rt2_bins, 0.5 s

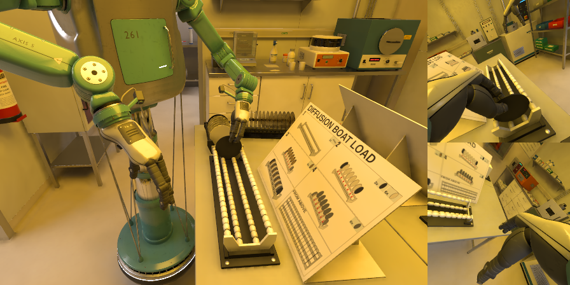R 487 -274 212, 0 0 -100, 100 0 0, 96, tips 15 -12 123, 21 106 124, 4 106 125. L 382 141 118, -11 -31 -94, -77 63 -12, 7, tips 15 -36 124, 21 -58 125, 4 -58 125. Base. Camera 818 -456 517, -57 65 -50, 75 66 1

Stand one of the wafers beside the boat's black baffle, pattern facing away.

0 128 128 128 128 128 128 0 128 128 128 128 128 128 128 128 128 133 138 155 128 128 126 238 128 128 128 128 128 128 128 128 128 128 128 128
